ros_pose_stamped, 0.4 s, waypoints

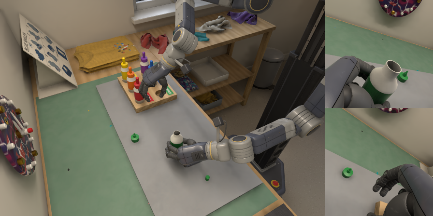R 558 -151 163, 1 -1 -100, 98 -20 1, 37, tips 15 21 124, 24 73 126, 6 73 125, -10 40 66, -21 39 59. L 569 25 78, 12 -85 -51, -99 -14 1, 20, tips 15 -27 124, 24 -60 125, 6 -65 125, -10 -40 60, -21 -39 54. Base. Camera 804 423 731, -31 -63 -71, -89 45 -1
right_pose: {position: {x: 0.5581, y: -0.1513, z: 0.1634}, orientation: {x: 0.775, y: 0.632, z: 0.001, w: 0.005}}
right_gripper: {position: 0.0371}
right_thumb: {thumb_x: 0.0150, thumb_y: 0.0207, thumb_z: 0.1240}
right_index: {index_x: 0.0241, index_y: 0.0726, index_z: 0.1255}
right_middle: {middle_x: 0.0059, middle_y: 0.0730, middle_z: 0.1252}
right_ring: {ring_x: -0.0098, ring_y: 0.0400, ring_z: 0.0657}
right_little: {little_x: -0.0214, little_y: 0.0390, little_z: 0.0594}
left_pose: {position: {x: 0.5691, y: 0.0250, z: 0.0782}, orientation: {x: 0.657, y: -0.567, z: 0.374, w: 0.328}}
left_gripper: {position: 0.0203}
left_thumb: {thumb_x: 0.0152, thumb_y: -0.0271, thumb_z: 0.1237}
left_index: {index_x: 0.0235, index_y: -0.0599, index_z: 0.1246}
left_middle: {middle_x: 0.0062, middle_y: -0.0649, middle_z: 0.1247}
left_ring: {ring_x: -0.0095, ring_y: -0.0401, ring_z: 0.0601}
left_little: {little_x: -0.0210, little_y: -0.0394, little_z: 0.0545}
base: {forward: 0.0000, left: 0.0000, turn_left: 0.000}

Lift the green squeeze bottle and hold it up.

right_pose: {position: {x: 0.5437, y: -0.0435, z: 0.1410}, orientation: {x: 0.732, y: 0.681, z: 0.001, w: 0.005}}
right_gripper: {position: 0.0376}
right_thumb: {thumb_x: 0.0149, thumb_y: 0.0208, thumb_z: 0.1240}
right_index: {index_x: 0.0242, index_y: 0.0726, index_z: 0.1255}
right_middle: {middle_x: 0.0059, middle_y: 0.0738, middle_z: 0.1252}
right_ring: {ring_x: -0.0099, ring_y: 0.0399, ring_z: 0.0657}
right_little: {little_x: -0.0207, little_y: 0.0391, little_z: 0.0589}
left_pose: {position: {x: 0.5590, y: 0.1071, z: 0.1324}, orientation: {x: 0.598, y: -0.625, z: 0.344, w: 0.365}}
left_gripper: {position: 0.0041}
left_thumb: {thumb_x: 0.0162, thumb_y: -0.0416, thumb_z: 0.1198}
left_index: {index_x: 0.0225, index_y: -0.0529, index_z: 0.1226}
left_middle: {middle_x: 0.0062, middle_y: -0.0578, middle_z: 0.1217}
left_ring: {ring_x: -0.0105, ring_y: -0.0411, ring_z: 0.0564}
left_little: {little_x: -0.0211, little_y: -0.0404, little_z: 0.0520}
